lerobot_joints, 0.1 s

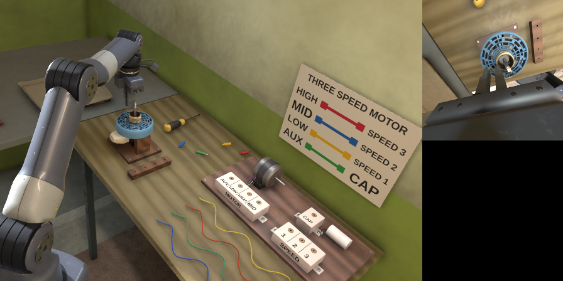R joints 2 51 39 0 89 40, 663 -27 166, 2 -1 -100, -68 -74 -1, 13. Torso joints 411. Base. Camera -387 -394 869, 80 5 -60, 17 -98 14
{"j1.pos": 2.5, "j2.pos": 50.7, "j3.pos": 39.3, "j4.pos": -0.3, "j5.pos": 89.0, "j6.pos": 40.1, "grip.pos": 12, "t1.pos": 411.0, "forward.pos": 0.0, "left.pos": 0.0, "turn_left.pos": 0.0}

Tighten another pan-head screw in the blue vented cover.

{"j1.pos": 1.6, "j2.pos": 48.0, "j3.pos": 44.3, "j4.pos": 0.0, "j5.pos": 86.7, "j6.pos": 49.9, "grip.pos": 12, "t1.pos": 411.0, "forward.pos": 0.0, "left.pos": 0.0, "turn_left.pos": 0.0}
